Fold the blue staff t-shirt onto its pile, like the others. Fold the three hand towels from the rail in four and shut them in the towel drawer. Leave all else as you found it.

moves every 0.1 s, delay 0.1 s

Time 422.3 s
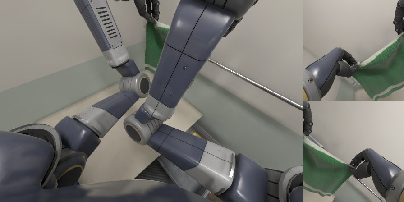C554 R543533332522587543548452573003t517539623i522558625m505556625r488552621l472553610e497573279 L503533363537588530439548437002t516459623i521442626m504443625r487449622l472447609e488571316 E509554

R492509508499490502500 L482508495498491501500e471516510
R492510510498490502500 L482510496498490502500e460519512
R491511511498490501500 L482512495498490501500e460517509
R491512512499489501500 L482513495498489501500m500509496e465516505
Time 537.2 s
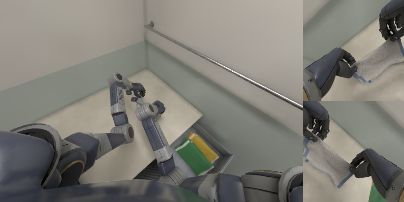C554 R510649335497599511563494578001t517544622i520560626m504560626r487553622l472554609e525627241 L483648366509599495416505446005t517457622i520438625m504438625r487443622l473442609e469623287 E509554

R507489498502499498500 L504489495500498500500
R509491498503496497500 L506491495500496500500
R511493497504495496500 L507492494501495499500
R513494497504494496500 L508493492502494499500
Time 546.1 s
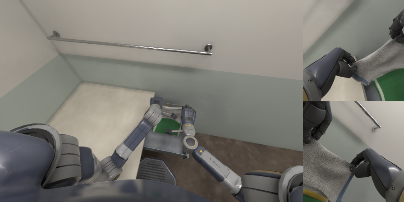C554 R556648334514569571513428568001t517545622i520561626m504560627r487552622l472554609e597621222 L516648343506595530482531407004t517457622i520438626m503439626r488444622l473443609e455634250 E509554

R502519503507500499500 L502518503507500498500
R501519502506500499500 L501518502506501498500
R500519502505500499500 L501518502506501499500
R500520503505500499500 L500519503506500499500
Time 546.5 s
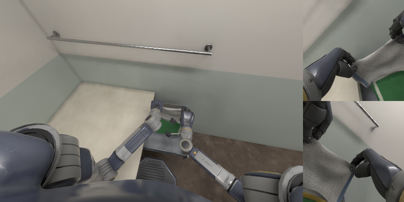C554 R557657336515562577512421560000t517545622i520561626m504560627r487552622l472554609e595623224 L517656345508592540482540410004t517457621i520438626m503439626r488444622l473443609e450634248 E509554

R500521503504500499500 L500518503506500499500
R500520502504501499500 L499518501506500499500
R500519501504501499500e486508503 L499517500505500499500
R500517500503500499500e487507501 L499515499504500499500
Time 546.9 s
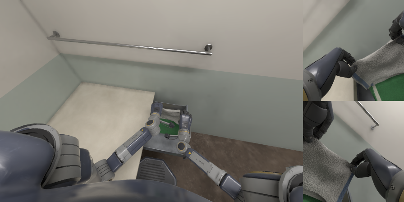C554 R557665338516557581511418556000t517545622i520561626m504560627r487552622l472554609e591625227 L518664346509588546482547414003t517456621i520437626m503439626r488444623l473443609e449634248 E509554

R500515498 L499513498
R499514497501500500500 L499512498501500499500
R499512497 L499511497
R499509497501500500500 L499508496501500500500
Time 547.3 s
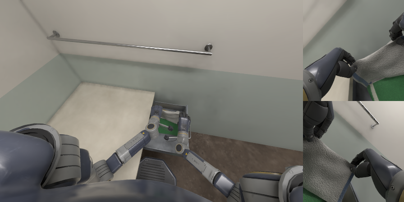C554 R557673337516554583511416553000t517545622i520561626m504560627r487552622l472554609e587628228 L518671346510586550483551416003t517456621i520437626m503439626r488444623l473443609e448634247 E509554

R499506496 L499505495
R498503493 L498503493
R498502490 L497502491
R498501488 L497501489
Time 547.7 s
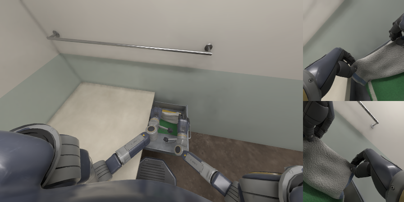C554 R556675335516553583511415552000t517545622i520561626m504560627r487552622l472554609e587628228 L517673344510586550483551416003t517456621i520437626m503439626r488444623l473443609e446634246 E509554

R497500487499500500500 L497500487499499500500
R497500487 L497501487
R498502487 L497501487
R497502488499500500500 L497502488499500500500
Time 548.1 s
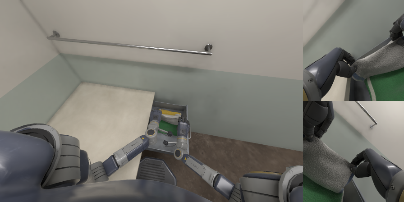C554 R556676330516554583511416553000t517545622i520561626m504560627r487552622l472554609e589627227 L516674339510586549483550415003t517456621i520437626m503439626r488444623l473443609e442633245 E509554

R497502488498500500500 L497502488498500501500
R498502488497500500500 L497502489498500501500
R498502489497501500500 L497503489498500500500
R497502490497500501500 L498504489498500500500
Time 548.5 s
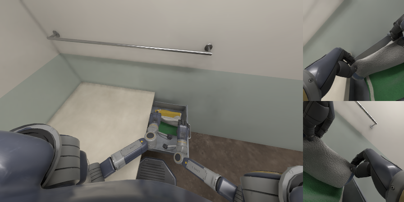C554 R555677325516557581511418556000t517545622i520561626m504560627r487552622l472554609e591626226 L515675334509588547483548414003t517456621i520437626m503439626r488444623l473443609e439633244 E509554

R498503489497500501500 L498504489498500501500
R498503489497500500500 L497504489497500501500
R497503490497500500500 L497504490
R498503491498500501500 L498504491498500500500
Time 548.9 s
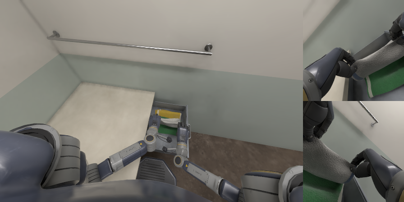C554 R554679320516561578512421560000t517545622i520561626m504560627r487552622l472554609e593624225 L514677329509590543482544412004t517456621i520437626m503439626r488444622l473443609e437632244 E509554

R498502493498500501500 L498503493
R499501495 L499502495499500500500
R499500497 L499501497
R500500498 L499500498
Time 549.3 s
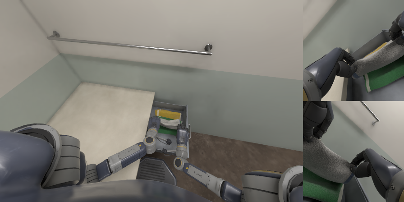C554 R553680318515563576513422562000t517545622i520561626m504560627r487552622l472554609e593624224 L514679326509590542482543411004t517456621i520437626m503439626r488444622l473443609e436632244 E509554

hold
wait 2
R499500499 L499500498
R499500497499500500500 L499501497499500500500
R499501496497500500500 L499502496498500501500
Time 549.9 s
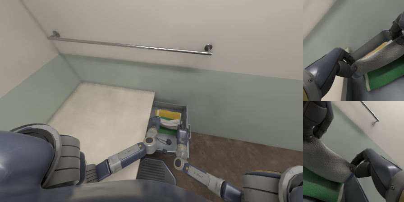C554 R553680317515563576513422562000t517545622i520561626m504560627r487552622l472554609e593624224 L514679326509591541482542411004t517456621i520437626m503439626r488444622l473443609e436632244 E509554

R499502494496500500500 L498502495497500501500
R498503492495500501500 L498503493496500501500
R498503492494500501500 L498505491496500501500
R498504492494501501500 L498506491496500501500
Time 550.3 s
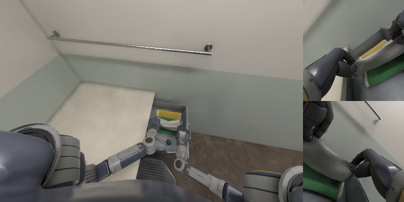C554 R552682315514568572513427567001t517545622i520561626m504560627r487552622l472554609e595623223 L513681323507593536482537409004t517457621i520438626m503439626r488444622l473443609e435632244 E509554

R498505491494500502500 L498506492495500501500
R498506492494500502500 L498506492495500501500
R498506492494500501500 L498507492495500501500
R498506492493500501500 L498507492495500501500
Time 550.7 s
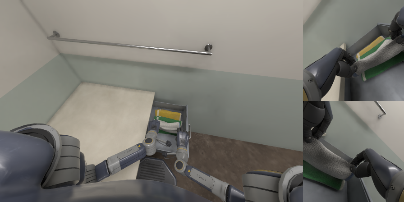C554 R552684312513574566515433573001t517545622i520561626m504560627r487552622l472554609e596622222 L513683320506595531481531407004t517457622i520438626m503439626r488444622l473443609e435632243 E509554

R498506493493500501500 L498507493495500501500
R498506493494500501500 L498508493495500501500
R499507493494499501500 L498508494495500501500
R499507493494500501500 L499508494495501501500
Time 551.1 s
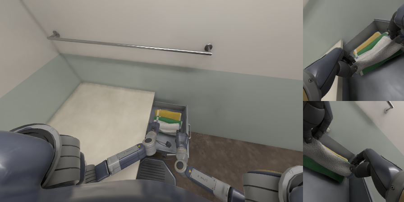C554 R551688308511581557516442580001t517545622i520561626m504560626r487552622l472554609e597621220 L512688317504597522480522405004t517457622i520438626m503439626r488444622l473443609e435632243 E509554

R498508494494500501500 L499509494495501501500
R498508494494499501500 L498509494495500501500t502478490
R499509494493499501500 L498509494495500501500
R499509495493500501500 L498510494494501501500l500501500
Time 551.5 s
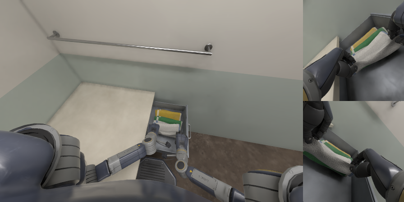C554 R551692305510587549516450585001t517545622i520561626m504560626r487552622l472554609e597621219 L511692314503599514480515403004t517457622i520438626m503439626r488444622l473443609e436632243 E509554

R498508495494500501500 L499510495494501501500i500519493m501509496r500502499
R499508496494500501500 L499509495495500501500
R499509496493499501500 L499509495495500501500
R499510496493499501500e501500503 L499510496494501501500
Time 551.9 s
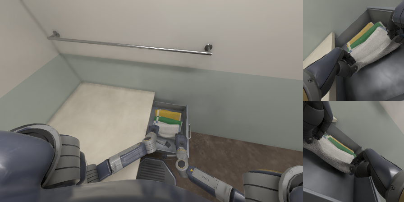C554 R550696303508591540516459590001t517544622i520561626m504560626r487552622l472554609e597621219 L511696311501600506478506403004t517458622i519438626m503439626r488445622l473444609e437632244 E509554

R499510496494500501500 L499510496494501501500
R499510496494500501500 L498510496494500501500
R499509496494500501500 L498510497495500501500
R499508497495499501500 L499509497496501501500
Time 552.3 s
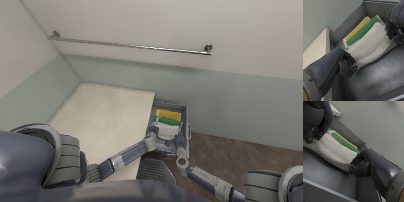C554 R550701301506595531516468593001t517544622i520560626m504560626r487552622l472554609e596621220 L510701310500600497478497403004t517458623i519439626m503440625r488445622l473444609e439633244 E509554

R500507498496499500500 L499507497496501501500
R500505498497500500500 L500504499497500501500
L499502499
R500501499499500500500 L499501499
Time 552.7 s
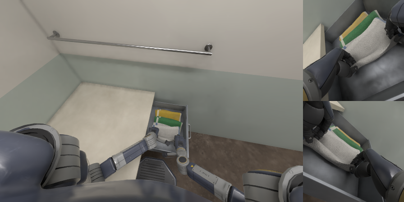C554 R549704300505596526516474595001t517544622i520560626m504560626r487552622l472554609e596621220 L510704309498600492477492403004t517458623i519439626m503440625r488445622l473444609e441633245 E509554

hold
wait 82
R500499499 L499499499t501479490i501517494
Rt501515493i501485495m500492496r500502500l500502500 Lt501481492i501516495m501507497
R500499498t499501499i501493498m500496498r500505500l500505500 L499499498t500487495i500513496m501506498r500500499l500499500
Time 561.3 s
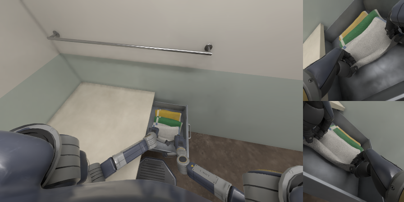C554 R550704300505597525516474595001t517544623i520560626m504560626r487552622l472554609e596621220 L510704309498600492477492403004t518458623i521439626m504440625r488445622l473444609e440633245 E509554

R499498498t498490502i501500500m500501499r500508500l499508500 Lt498500499i500505498m500501499r500495500l500494500
Rt497488501i500502499m501503499r500508500l500506500 L500498498t497508501i500500499m500499500r500493500l500494500
R499498499t497490501l500505500 Lt497509501i500499499m500498499r500494500l500493500
R499497498t499492501i500504500m500504500r500505500l501505500 L499497499t497510501i500496500m500496500r500495500l500494500
